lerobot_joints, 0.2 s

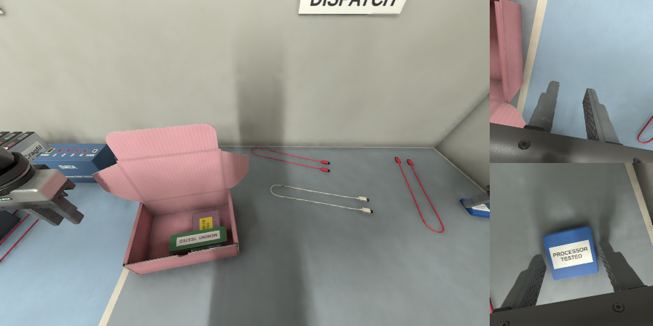R joints 70 66 -104 21 -53 61 -41, 399 -714 26, 24 -4 -97, -20 -98 0, 63. L joints 105 94 -105 130 -91 91 -140, 296 368 151, 0 0 -100, -8 100 0, 30. Torso joints 458. Base. Head 0 45. Camera 121 0 484, 71 0 -70, 0 -100 0
{"right_j1.pos": 70.2, "right_j2.pos": 65.7, "right_j3.pos": -103.6, "right_j4.pos": 20.5, "right_j5.pos": -52.6, "right_j6.pos": 61.0, "right_j7.pos": -41.1, "right_grip.pos": 58, "left_j1.pos": 104.7, "left_j2.pos": 93.8, "left_j3.pos": -104.7, "left_j4.pos": 129.5, "left_j5.pos": -90.9, "left_j6.pos": 90.6, "left_j7.pos": -139.7, "left_grip.pos": 27, "t1.pos": 457.7, "forward.pos": 0.0, "left.pos": 0.0, "turn_left.pos": 0.0, "pan.pos": -0.1, "tilt.pos": 44.9}

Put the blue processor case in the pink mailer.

{"right_j1.pos": 68.9, "right_j2.pos": 65.4, "right_j3.pos": -103.3, "right_j4.pos": 20.4, "right_j5.pos": -52.1, "right_j6.pos": 59.8, "right_j7.pos": -41.2, "right_grip.pos": 56, "left_j1.pos": 104.7, "left_j2.pos": 93.8, "left_j3.pos": -104.7, "left_j4.pos": 129.6, "left_j5.pos": -90.9, "left_j6.pos": 90.6, "left_j7.pos": -139.7, "left_grip.pos": 27, "t1.pos": 457.8, "forward.pos": -0.1, "left.pos": 0.0, "turn_left.pos": 0.0, "pan.pos": -0.2, "tilt.pos": 44.8}
